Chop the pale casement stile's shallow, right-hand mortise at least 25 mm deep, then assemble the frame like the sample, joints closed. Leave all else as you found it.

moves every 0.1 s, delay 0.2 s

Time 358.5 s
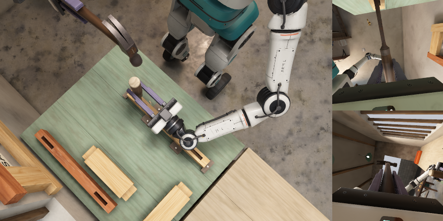C577 R449664345570472434518596478034e422686462 L472730319428484568431499427034e586718302

R490579506515501514500e501503502
R500499501501500499500e501502502
R501451495502500497500e497484501
R499429493504500498500e494473497
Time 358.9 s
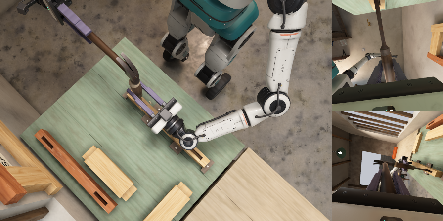C577 R444697347572500431497600497038e423687463 L472730320428485568431499427034e586718302

R499441496500500498500e496480497
R500478500e499495499
Re500501500 L500505500
hold
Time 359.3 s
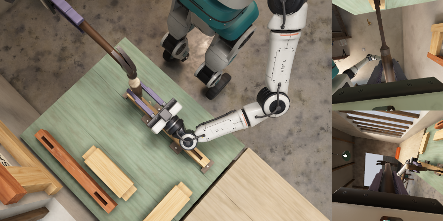C577 R444676345572501431499600500034e421680462 L472730319428484568431499427034e586718302

hold
R511465498482500484500
R518440498469501473500
R510469501480500483500
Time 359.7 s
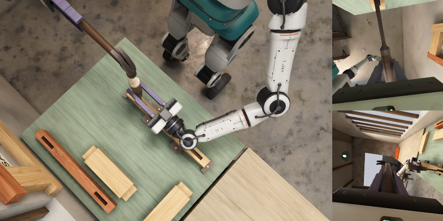C577 R444675345572502431499600501034e421679462 L472730319428484568431499427034e587718302

R498526502502500502500
R488595503520500521500 L500506500
R483634507527501528500
R490577505515500513500
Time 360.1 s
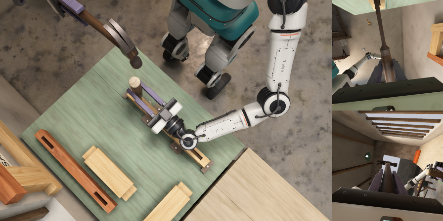C577 R448668345570475433516597480034e423687462 L472730319428484568431499427034e587718302

R501501500500500498500
R507466496497501495500
R509446495493500492500e498488503 L501506499
R510414496484500484500e497491496
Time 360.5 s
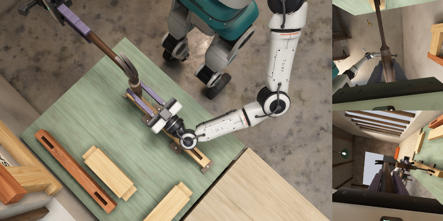C577 R444694346572496431500600495034e423689463 L472730320428484568431499427034e587718302

R510407497480500480500e499502493
R504450499489500489500e500505495
R497518501503499503500e500501500
R487597502519500519500e500496504
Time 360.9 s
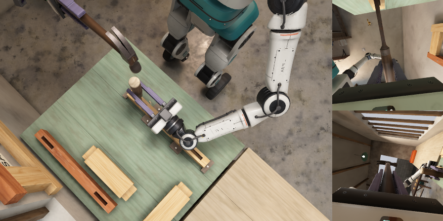C577 R449664345568470433519595477034e423687462 L472730319428484568431499427034e586718302

R482636506527500528500e500497502
R490578506515500514500e501503501
R500499500501501499500e501501503
R501451495502501498500e497483503
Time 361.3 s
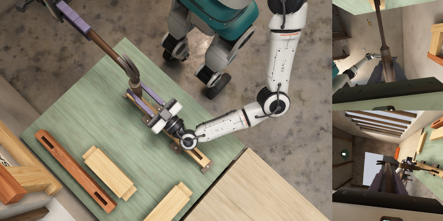C577 R444694346573502431495600498035e422685462 L472730319428485568431499427035e586718302

R499427494503500498500e495476499
R499442497500500498500e496481497
R500479500e499495499
R499495499e500502499
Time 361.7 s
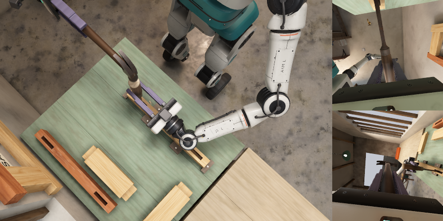C577 R444677345572499431500600499034e421680462 L472730319428484568431499427034e586718302

Re500502499
Re500504498 L501505500
hold
hold
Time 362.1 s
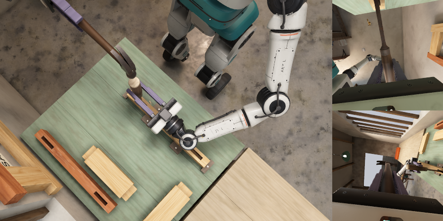C577 R444675345572501431499600501034e421679462 L472730319428484568431499427034e586718302

R511465498482500484500
R519440498470500474500
R511469501481500483500
R499526502502500502500
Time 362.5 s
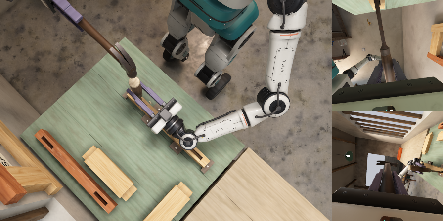C577 R446670344572489431507599491034e422682462 L472730319428484568431500427034e587718302

R488595504520500521500 L500506500
R482634507528500528500
R490577505515500514500
R501501500500501498500
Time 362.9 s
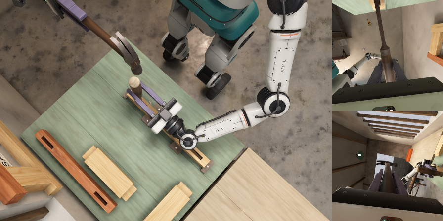C577 R447681345572490431504599490034e423686462 L472730319428484568431499427034e586718302

R507466496496501495500
R509446495492500492500e498489502
R510414495484500484500e497491497
R510407496481500480500e499502493 L501505500
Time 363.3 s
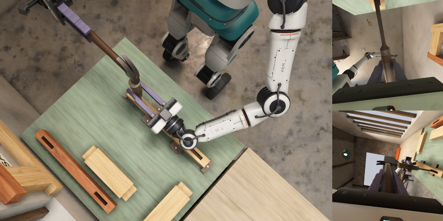C577 R445692346572495431501600495034e423689463 L472730319428484568431500427034e586718302

R504450499e500505495
R497518501502499502500e501502501
R487597503520500520500e501497507
R482636507528501529500e500497504
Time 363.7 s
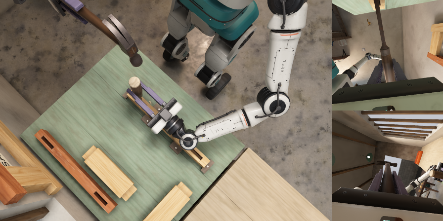C577 R449661345568468434521595475034e422687461 L472730319428484568431499427034e586718302

R489578506515500514500e501502502
R500499500501500498500e500500500
R502452495501500497500e497485501
R500428495502500497500e495476499
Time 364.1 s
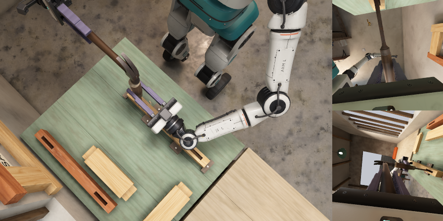C577 R444697347572500431497600497039e423687462 L472730320428485568431499427034e586718302

R499442498e496482497
R499479500e499495499
R499495499e500501499
R500495499e500502499
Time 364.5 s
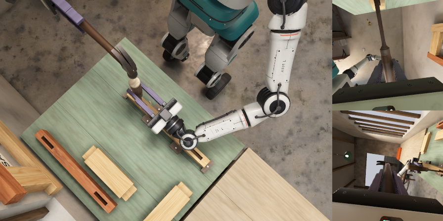C577 R444676345572500431500600500034e421680462 L472730319428484568431499427034e587718302

Re500504498
hold
hold
R511465497482500484500
